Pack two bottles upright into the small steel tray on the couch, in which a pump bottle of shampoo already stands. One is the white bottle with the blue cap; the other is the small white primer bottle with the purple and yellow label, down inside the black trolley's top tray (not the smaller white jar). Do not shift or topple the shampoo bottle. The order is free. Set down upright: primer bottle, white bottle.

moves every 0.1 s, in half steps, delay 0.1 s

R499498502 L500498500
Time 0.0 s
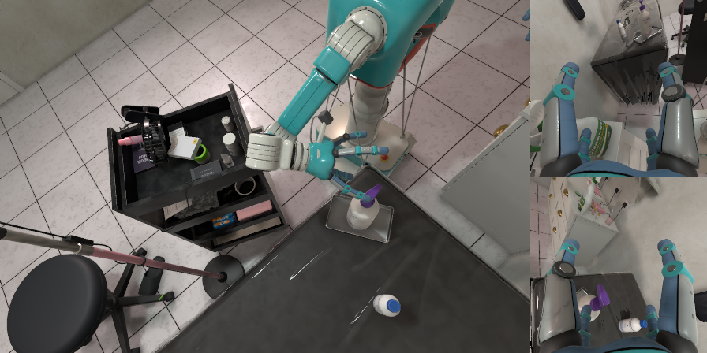C566 R527645314594533495493503400126t500427623i572500623m500572623r428500623e476686357 L658662409457542420410470532126t500573623i573500623m500427623r427500623e686693500

R499494502 L499494502
R499486502e504492498 L499486502e506480510
R498476499e506482497 L499474502e509462517
R497466501e506472497 L499466502e509450517
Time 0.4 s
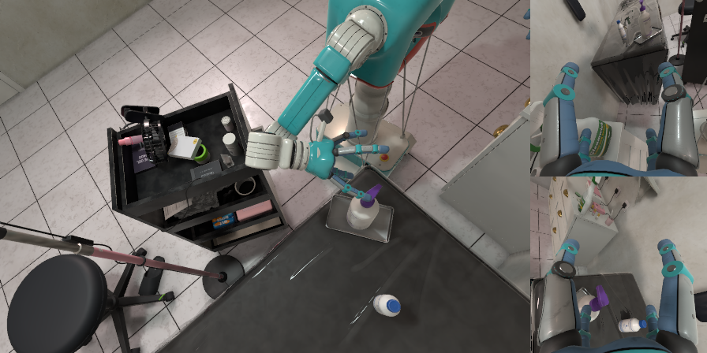C566 R527642314594533495493503400126t500427623i572500623m500572623r428500623e477683356 L658659409457542420410470532126t500573623i573500623m500427623r427500623e687689501

R499458502e504464498 L497458501e508446514
R500448500e503456495 L500448500e510440510
R500446500e501454494 L500446500e509440508
R499450502e502458497 L500450500e507446508
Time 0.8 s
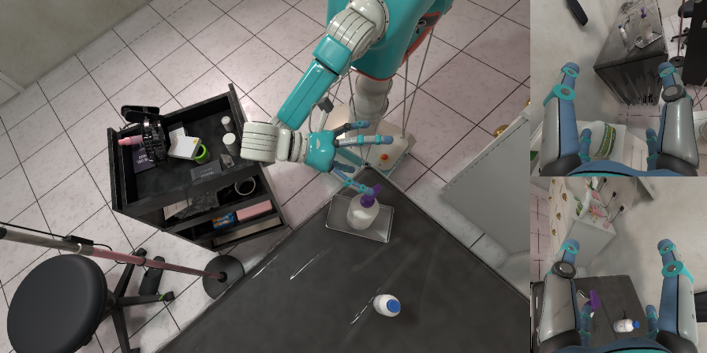C566 R527632314594533495493503400126t500427623i572500623m500572623r428500623e477674355 L658649409457542420410470532126t500573623i573500623m500427623r427500623e689676504

R499454502e501460498 L500454500e502450508
R500456500e503460499 L499456502e502452508
R500460500e502462501 L499460502e500454509
R499458502e502462501 L500458500e501452507
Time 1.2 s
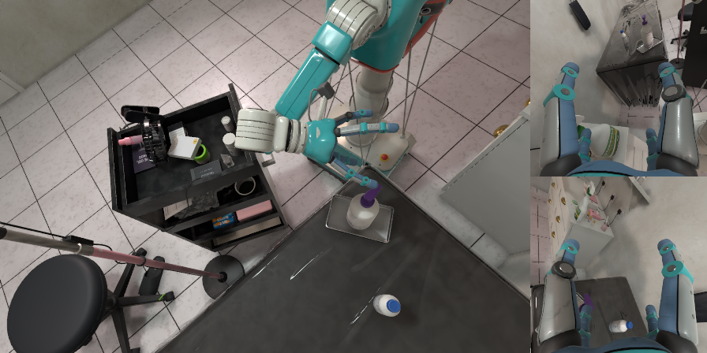C566 R527623314594533495494503400126t500427623i572500623m500572623r428500623e477665355 L658640409457542420410470532126t500573623i573500623m500427623r427500623e690665505

R499456502e502460501 L500456500e501452505
R500452500e501458498 L499452502e503450506
R498456499e503460499 L499456502e501452505
R497456501e502460501 L500458500e501454505
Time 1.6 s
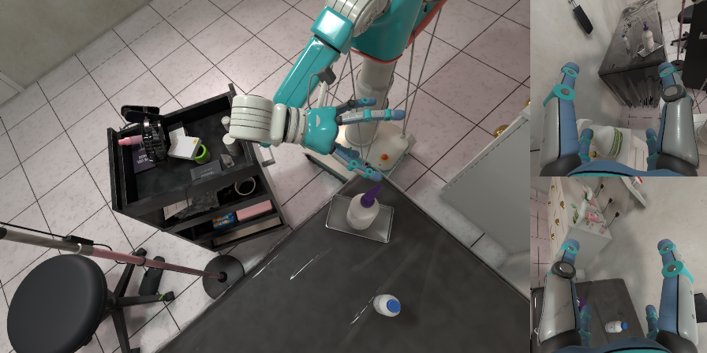C566 R527614314594533495494503400126t500427623i572500623m500572623r428500623e478656354 L658631409457542420410470532126t500573623i573500623m500427623r427500623e690655506

R499456502e502460501 L498456499e501454505
R500456500e502460501 L497456501e501452505
R500456500e502460501 L499454502e503450506
R500458500e502462501 L500458500e501454505
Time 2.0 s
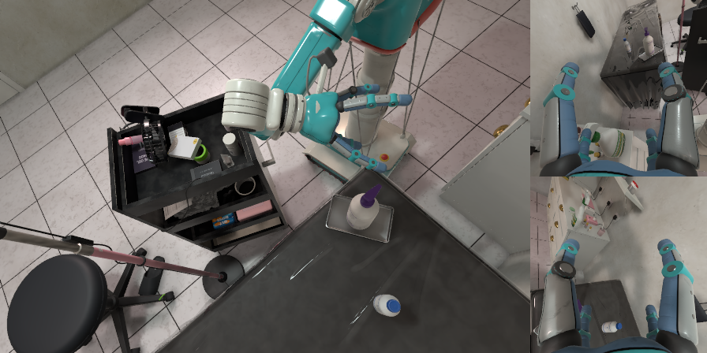C566 R527605314594533495494503400126t500427623i572500623m500572623r428500623e478647354 L658622409457542420410470532126t500573623i573500623m500427623r427500623e691644507

R499456502e503460499 L500456500e501454505
R499454502e501458498 L499454502e503450506
R499456502e502460501 L499456502e503452506
R500462500e503464502 L500462500e501456507
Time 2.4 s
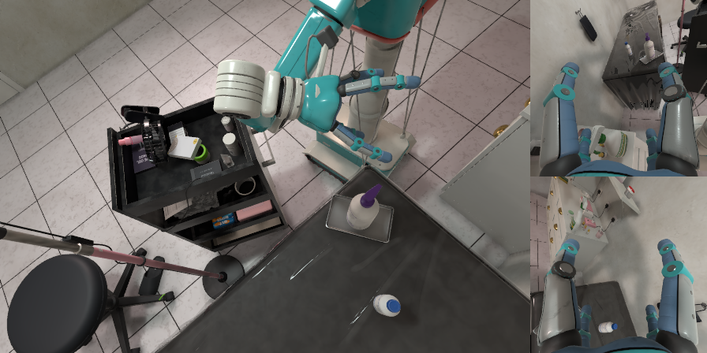C566 R527595314594533495494503400126t500427623i572500623m500572623r428500623e478638354 L658613409457542420410470532126t500573623i573500623m500427623r427500623e691634509

R500468500e504468505 L500468500e499458511
R500478500e502478504 L500478500e501468510
R499488502e502492501 L499488502e501482507
hold
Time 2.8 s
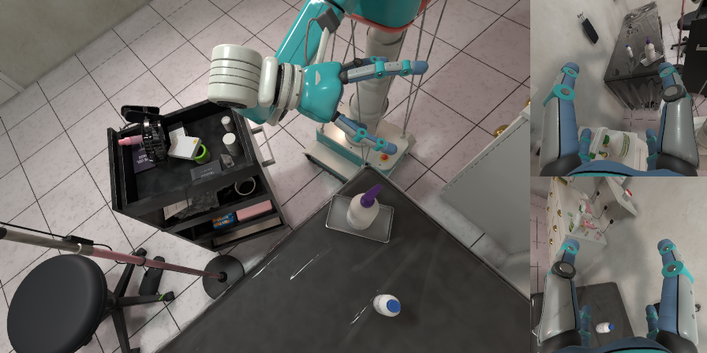C566 R527591314594533495494503400126t500427623i572500623m500572623r428500623e479634355 L658609409457542420410470532126t500573623i573500623m500427623r427500623e691627510

hold
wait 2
Ri501500500r499500500
Ri506500497r494500497
Ri512500494r488500494
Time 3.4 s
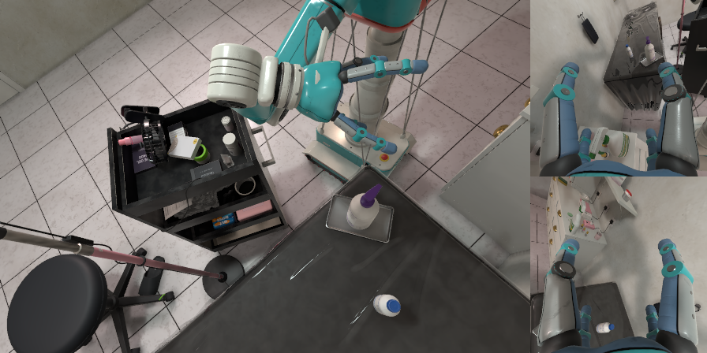C566 R527591314594533495494503400126t500427623i574500623m500572623r426500623e479633354 L658608409457542420410470532126t500573623i573500623m500427623r427500623e691627510

Ri515500492r485500492
Ri514500491r486500491
Ri510500493r490500493
hold
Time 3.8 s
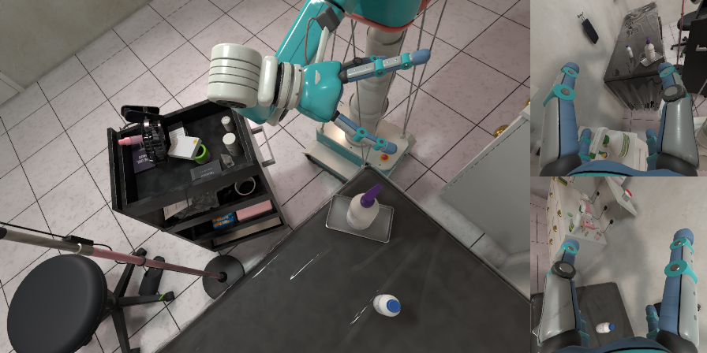C566 R527591314594533495494503400126t500427623i590500614m500572623r410500614e479633354 L658608409457542420410470532126t500573623i573500623m500427623r427500623e691627510

Ri504500496r496500496
Ri503500497r497500497
R496500502500502500500t500507500i504500496m500494500r496500496
R493504505503506499500t500512500m500488500e488504516
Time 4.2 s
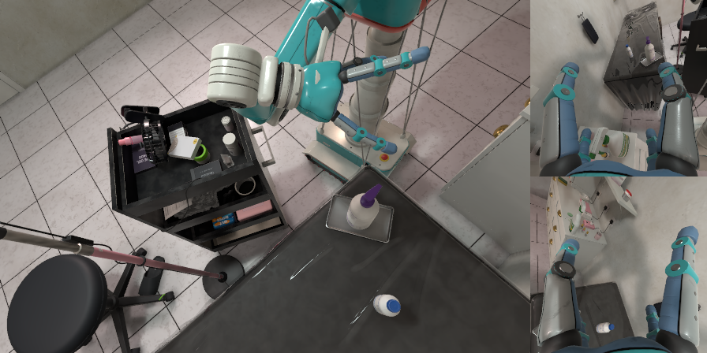C566 R527591314594533494493503400126t500429623i591500613m500571624r409500613e479634355 L658608409457542420410470532126t500573623i573500623m500427623r427500623e691627510

R485512510504512500500t500511500m500489500e477508536
R475520516504520500500t500509499m500490499e467514557
R467528522507526499500t500506500m500490500e460516578 L499498502
R462534527510532499500t500505500m500489500e466522589
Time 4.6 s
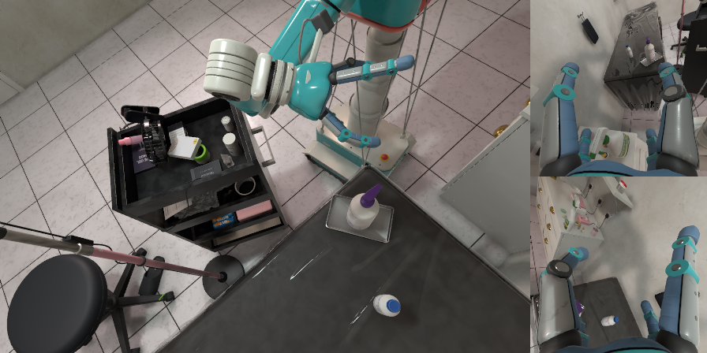C566 R522596317593534483479507402100t500443623i592500612m500556623r408500612e472636366 L658608409457542420410470532126t500573623i573500623m500427623r427500623e691627510

R456536528512534500500t500505500m500488500e481528586
R455540530512534500500t500506500m500489500e494532579
R450546531512534500500t500508500m500490500
R440554537512532500500t500508500m500495500
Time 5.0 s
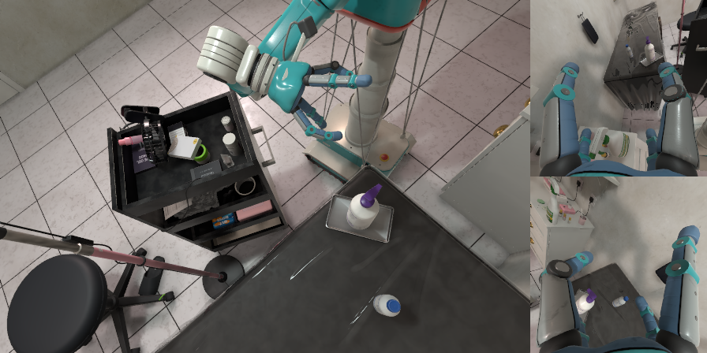C566 R512605322586536463455515412080t500450623i592500612m500543623r408500612e470643384 L658609409457542420410470532126t500573623i573500623m500427623r427500623e691627510

R432562542512532500500t500508500m500496500
R429566545512534500500t500507500
R429566545512536500500t500501500i504500497m500493499r496500497
R431564544512534500500t500501500m500499500
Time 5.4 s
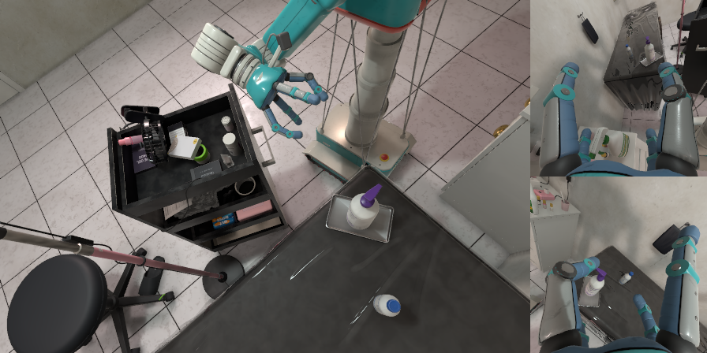C566 R497619331574540445434522428067t500458623i593500612m500539623r407500612e475650406 L658608409457542420410470532126t500573623i573500623m500427623r427500623e691627510

R434562543512534500500t500502500m500501500
R436558540513536501500i502500498r498500498
R437556538513536501500
R440554537512536500500
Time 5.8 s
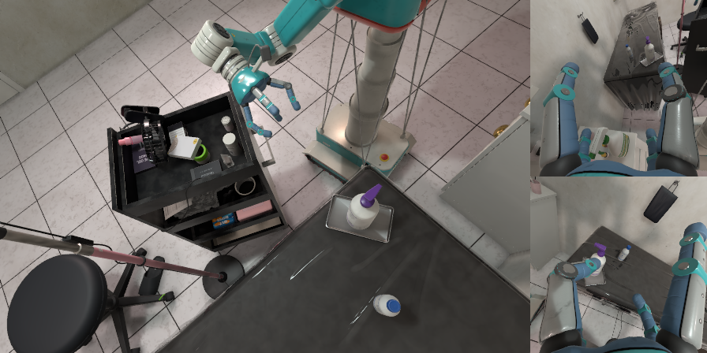C566 R482632340557546432418528450066t500460623i596500609m500539623r404500609e483653422 L658608409457542420410470532126t500573623i573500623m500427623r427500623e691627510

R444554535512536500500
R447550532512536500500
R450548531512536500500e542508531
R450544531513536501500e541508525
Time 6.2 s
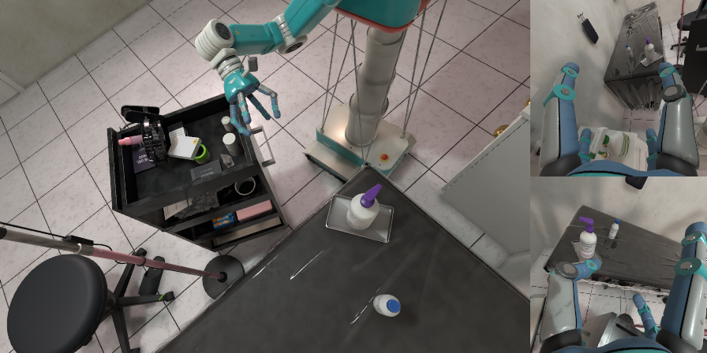C566 R470644347538552423408531476066t500460623i596500608m500539623r404500608e492655431 L658608409457542420410470532126t500573623i573500623m500427623r427500623e691627510

R454542529513536501500
R457540526512536500500
R460540526511536501500e537512512
R461536524511536501500e536514502
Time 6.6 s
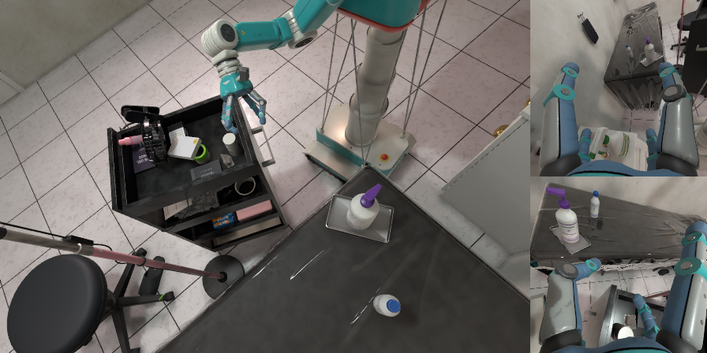C566 R460653352516559421405532504066t500460623i596500608m500539623r404500608e499656435 L658608409457542420410470532126t500573623i573500623m500427623r427500623e691627510

R465532521512536500500e534516492
R466530520512538500500e537520480
R469530519512538500500e534520480
R471528518512536500500e531518478
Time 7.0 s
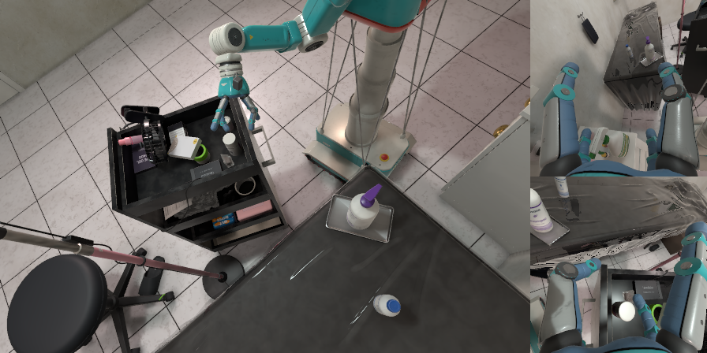C566 R452661357495566425410530532066t500460623i596500608m500539623r404500608e507660432 L658608409457542420410470532126t500573623i573500623m500427623r427500623e691627510

R474524517512536500500e528516479
R478522515512536500500e523512483
R479520513512536500500e520510486
R482518511512536500500e519510483
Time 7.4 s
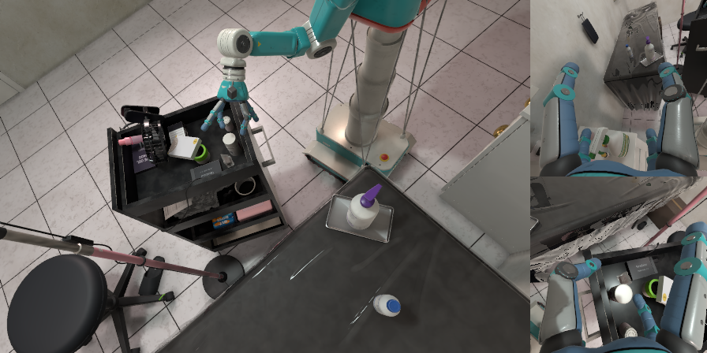C566 R447666360476572435422526557066t500460623i596500608m500539623r404500608e512663429 L658608409457542420410470532126t500573623i573500623m500427623r427500623e691627510

R483516509512536500500e516510479
R486514508513536501500e515510474
R489510507512536500500
R491508504512536500500
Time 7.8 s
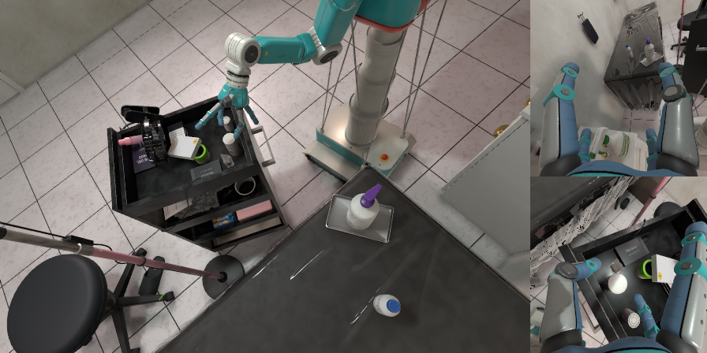C566 R444670363461577450440520578066t500460623i596500608m500539623r404500608e515665424 L658608409457542420410470532126t500573623i573500623m500427623r427500623e691627510

R494506503509530500500
R496504502507522499500
R496502502504514500500
hold
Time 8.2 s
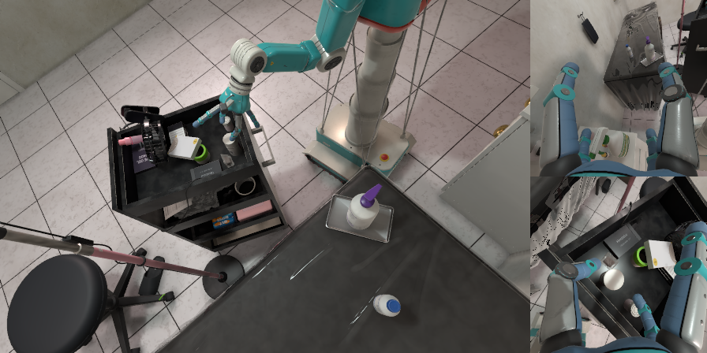C566 R442671363453580462455515588066t500460623i596500608m500539623r404500608e517667419 L658608409457542420410470532126t500573623i573500623m500427623r427500623e691627510

hold
R500498500
hold
R500502500t500505500m500495500
R498512499
R494526499498502499500t500503499m500496499
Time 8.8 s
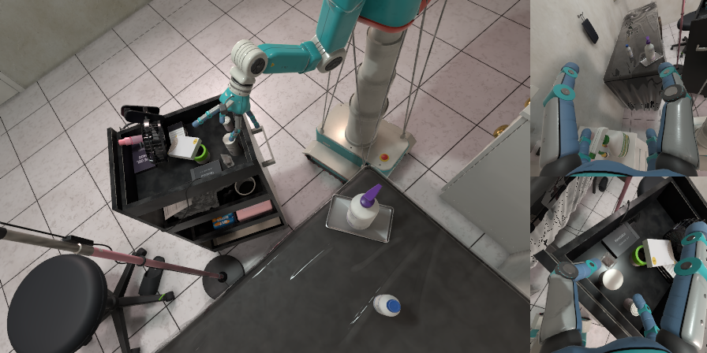C566 R442672363452580463455515588062t500462623i596500608m500538623r404500608e517667419 L658608409457542420410470532126t500573623i573500623m500427623r427500623e691627510

R492538498497504498500t500508498i497500503m500488497r503500503e519504495
R494544499t500501500i500500501m500499500r500500501e524504495
R496542500
R497536501i501500499r499500499
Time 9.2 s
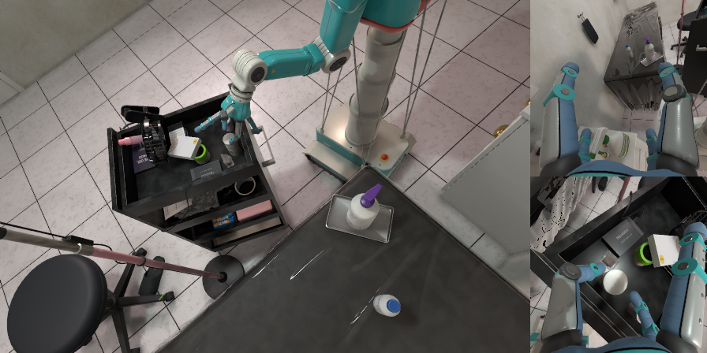C566 R441681363453580462457516589051t500467623i596500609m500531622r404500609e521667419 L658608409457542420410470532126t500573623i573500623m500427623r427500623e691627510

R500530500
R500520500
R500508500
hold
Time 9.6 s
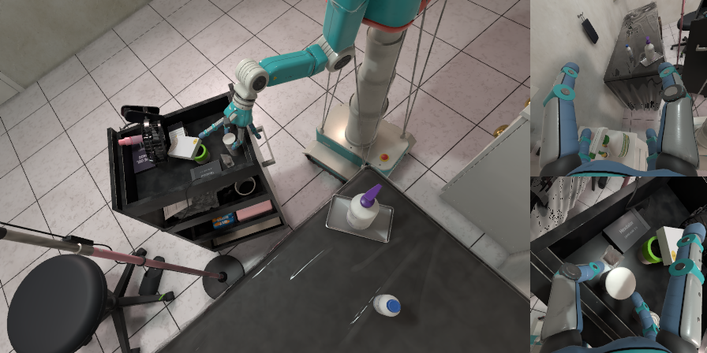C566 R441686363453579462457516589055t500465623i595500610m500534623r405500610e523667419 L658608409457542420410470532126t500573623i573500623m500427623r427500623e691627510

hold
hold
hold
R498496499
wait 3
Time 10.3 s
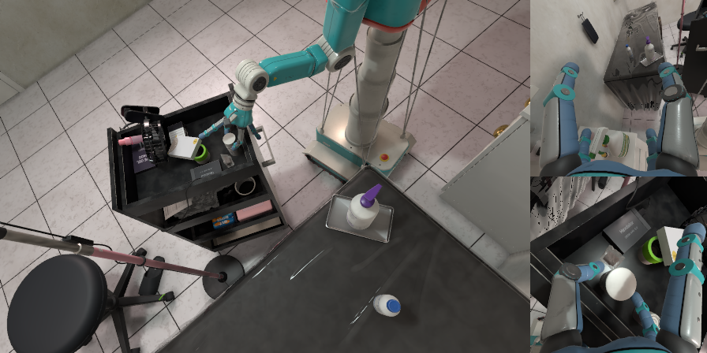C566 R441686363453580462457516589055t500465623i595500610m500534623r405500610e523667419 L658608409457542420410470532126t500573623i573500623m500427623r427500623e691627510

Rt500507500m500494500
Rt500512500m500488500
Rt500512500m500488500
Rt500502499i501500499m500497499r499500499
Rt500506497i499500500m500490496r501500500
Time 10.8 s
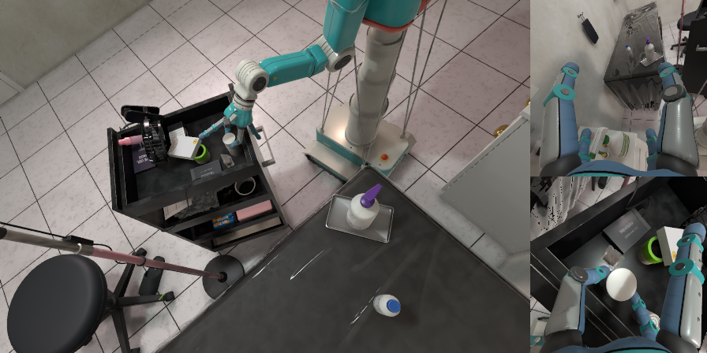C566 R441686363453579462457516589038t500475624i595500610m500526624r405500610e523667419 L658608409457542420410470532126t500573623i573500623m500427623r427500623e691627510

Rt500514494i497500502m500480491r503500502
Rt500518492i495500504m500475488r505500504
Ri496500503r504500503
R499492502t500517492i497500502m500475488r503500502
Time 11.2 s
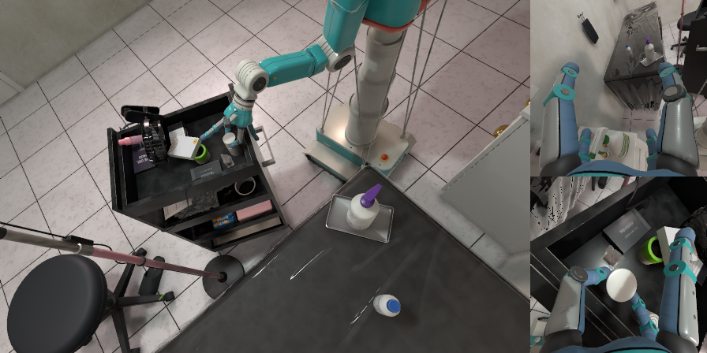C566 R441686363453580462457516589034t500476622i588500616m500524622r412500616e523667419 L658608409457542420410470532126t500573623i573500623m500427623r427500623e691627510

R501482503i498500501r502500501
R502466501i499500500r501500500
R504446500e483500493
R506430501e475500491
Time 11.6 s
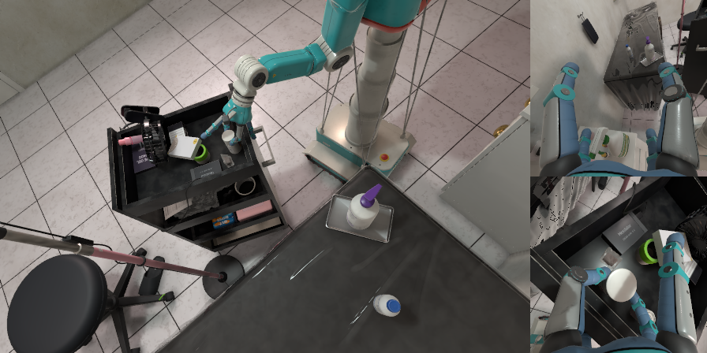C566 R441680363453579462457516589034t500476622i582500620m500524622r418500619e521667419 L658608409457542420410470532126t500573623i573500623m500427623r427500623e691627510

R507418504e464498491
R509412500
R516414488e436490498
R522426473498496499500e425480515
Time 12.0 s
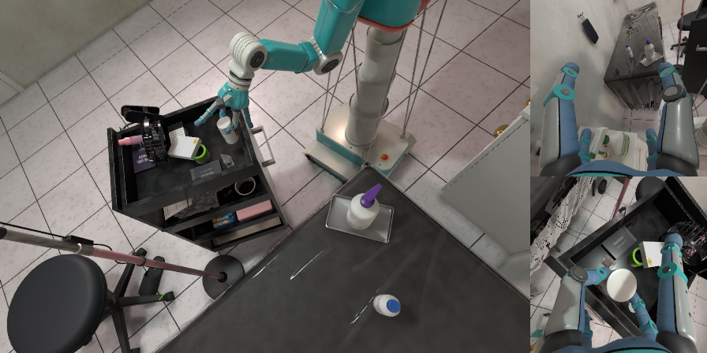C566 R444662362452579462457516589034t500476622i581500620m500524622r419500620e510666417 L658608409457542420410470532126t500573623i573500623m500427623r427500623e691627510

R528444454500482500500e424474521
R533464438500470500500e432472519
R536484424500464500500e436470516
R540498422500464500500e441468515
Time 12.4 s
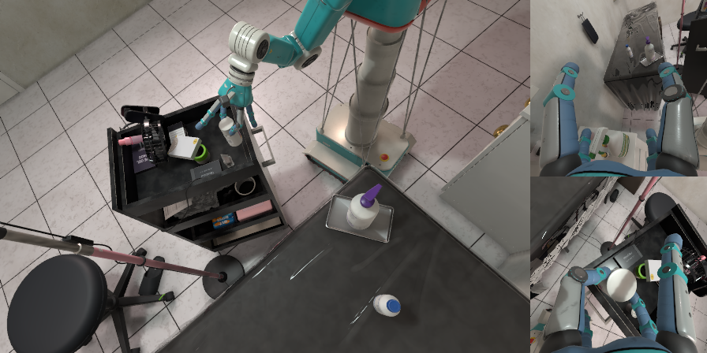C566 R451654349460579454441516579034t500476622i581500620m500524622r419500620e495660421 L658608409457542420410470532126t500573623i573500623m500427623r427500623e691627510

R546508427500464500500e452472512
R552514437498462499500e474484501
R558520446498462499500e497502489
R567528451500464500500e512512486
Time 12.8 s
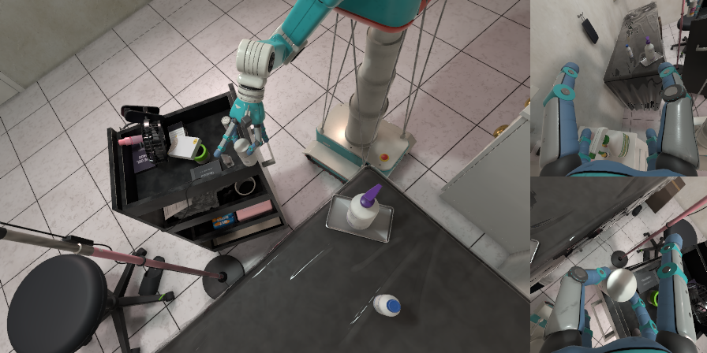C566 R462657336474580445422517561034t500476622i581500620m500524622r419500620e489657421 L658608409457542420410470532126t500573623i573500623m500427623r427500623e691627510

R576536456500464500500e524514491
R583542464500464500500e531516497
R585546472500466500500e537516503
R586548478500468500500e540516507
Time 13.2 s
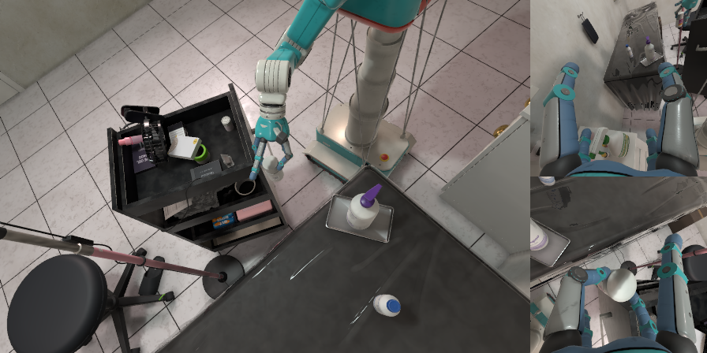C566 R480666328489580441409516539034t500476622i581500620m500524622r419500620e495660420 L658608409457542420410470532126t500573623i573500623m500427623r427500623e691627510

R589552481500466500500e540512511
R587552485500466500500e535510511
R587552485500466500500e532508509
R584552486500466500500e528508504
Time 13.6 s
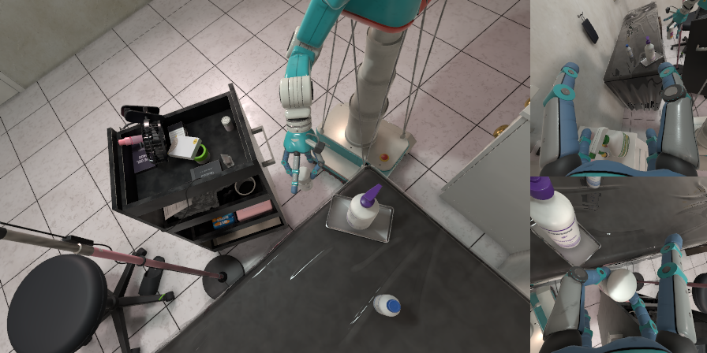C566 R500678324504580440402516515034t500476622i581500620m500524622r419500620e503663422 L658608409457542420410470532126t500573623i573500623m500427623r427500623e691627510

R580552485500468500500e523506499
R571550485500470500500e515506495
R550544485500474500500e506504490
R533536487500480500500
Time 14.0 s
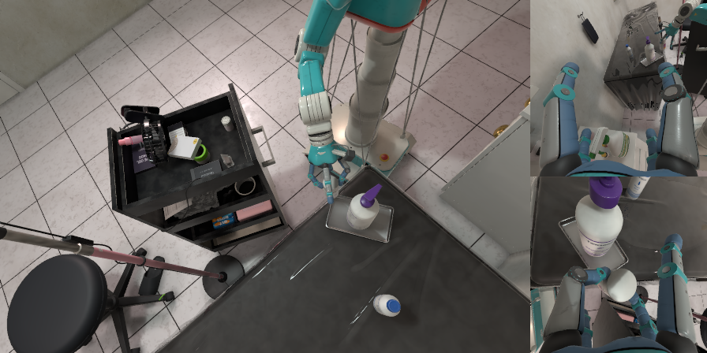C566 R515689321517579442402516493034t500476622i581500620m500524622r419500620e506664421 L658609409457542420410470532126t500573623i573500623m500427623r427500623e691627510

R519524490501486498500
R508514493501492498500
hold
hold
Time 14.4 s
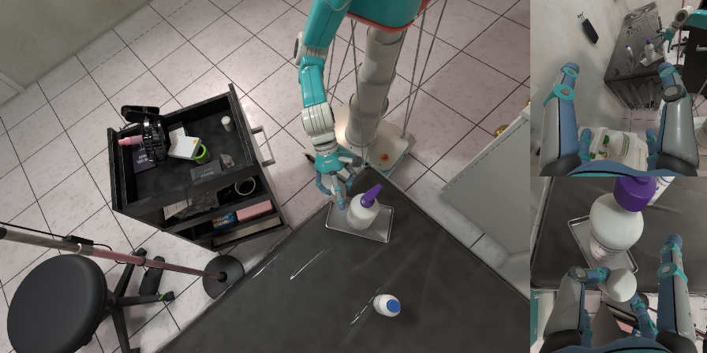C566 R518693319522580444402517486034t500476622i581500620m500524622r419500620e505664420 L658608409457542420410470532126t500573623i573500623m500427623r427500623e691627510

hold
R505504496500500504500
R509512489499500506500
R510520487499500506500
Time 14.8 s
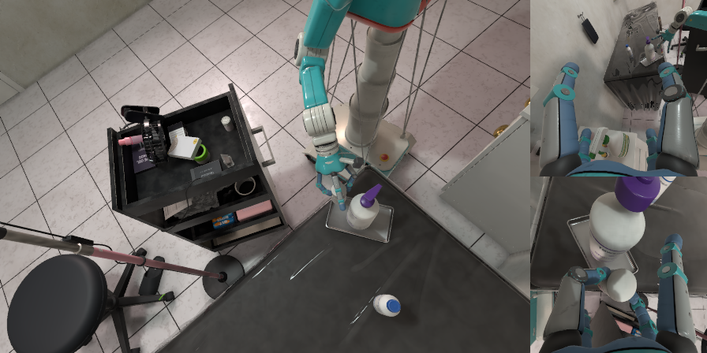C566 R519695318520580443402515486034t500476622i581500620m500524622r419500620e506665419 L658608409457542420410470532126t500573623i573500623m500427623r427500623e691627510

R508524491500502504500
R506524494
R501522498499500502500
R500518500
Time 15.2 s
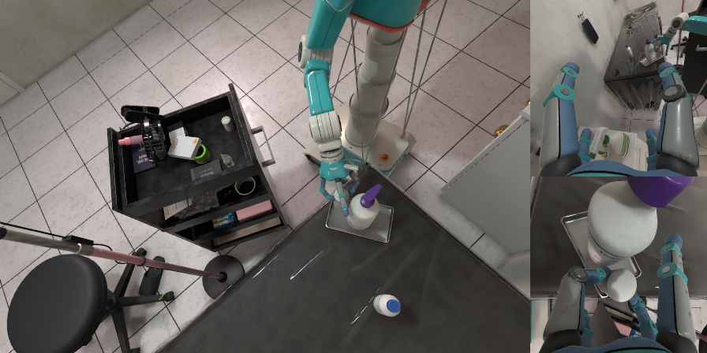C566 R520700317518580443402512487034t500476622i581500620m500524622r419500620e508665418 L658608409457542420410470532126t500573623i573500623m500427623r427500623e691627510

R497514501
R498506499
hold
R499500502
hold
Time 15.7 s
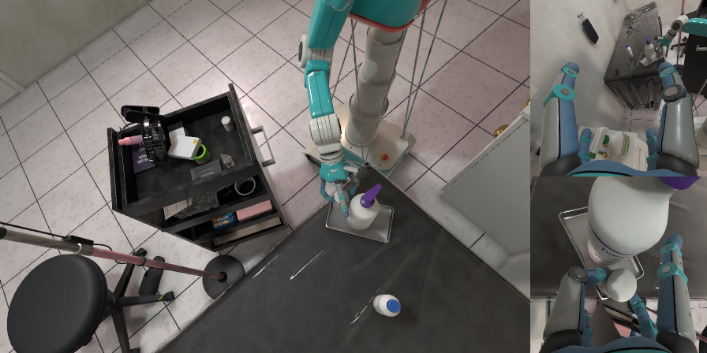C566 R520702317518580443402512486034t500476622i581500620m500524622r419500620e509665419 L658608409457542420410470532126t500573623i573500623m500427623r427500623e691627510

Rt500513494i503500498m500482492r497500498
Rt500505498i501500499m500493498r499500499
R498500499t500499500i501500500m500501500r499500500
Rt500498500m500502500
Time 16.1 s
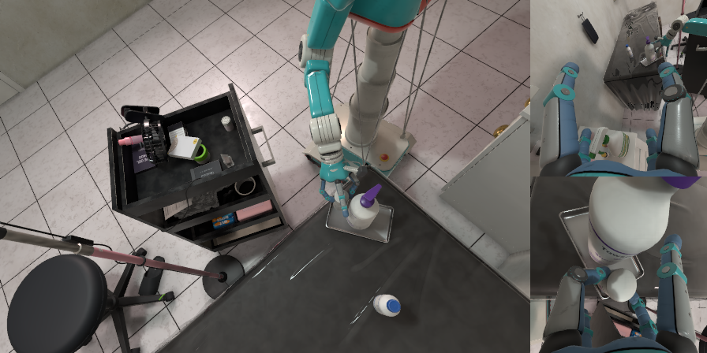C566 R520702317518580443402512486036t500475623i580500621m500525623r420500621e509665419 L658608409457542420410470532126t500573623i573500623m500427623r427500623e691627510

Rt500497500m500503500
Rt500496500m500504500
Rt500496500i508500495m500505500r492500495
Rt500497500i508500494r492500494
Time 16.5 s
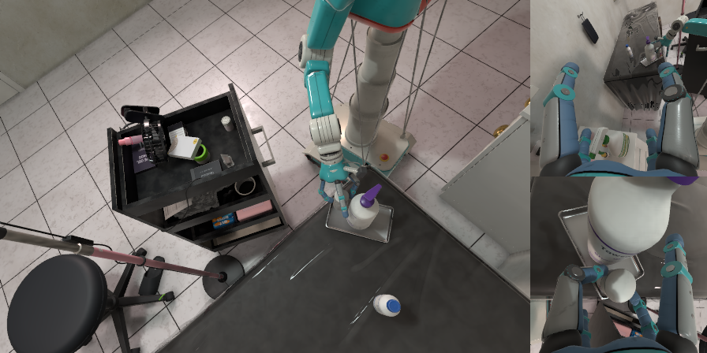C566 R520702317518580443402512486045t500471623i583500619m500529623r417500619e509665419 L658608409457542420410470532126t500573623i573500623m500427623r427500623e691627510

Ri507500495r493500495
Ri507500494r493500494
Ri508500494m500501501r492500494
hold
